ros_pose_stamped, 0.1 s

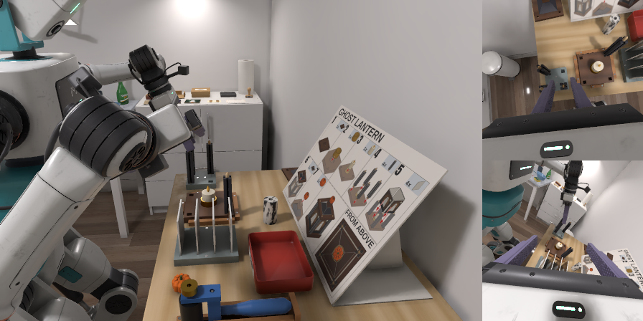R 338 -244 267, 18 90 -40, 91 0 41, 128. L 404 100 146, 39 -5 -92, -13 -99 0, 40. Camera 353 -786 469, 21 89 -40, 97 -23 0
right_pose: {position: {x: 0.3382, y: -0.2441, z: 0.2672}, orientation: {x: -0.507, y: -0.665, z: -0.493, w: 0.240}}
right_gripper: {position: 0.1280}
left_pose: {position: {x: 0.4043, y: 0.1003, z: 0.1455}, orientation: {x: 0.977, y: -0.064, z: 0.202, w: 0.013}}
left_gripper: {position: 0.0402}

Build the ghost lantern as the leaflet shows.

right_pose: {position: {x: 0.3384, y: -0.2439, z: 0.2669}, orientation: {x: -0.507, y: -0.665, z: -0.493, w: 0.240}}
left_pose: {position: {x: 0.4036, y: 0.1002, z: 0.1193}, orientation: {x: 0.977, y: -0.064, z: 0.203, w: 0.014}}
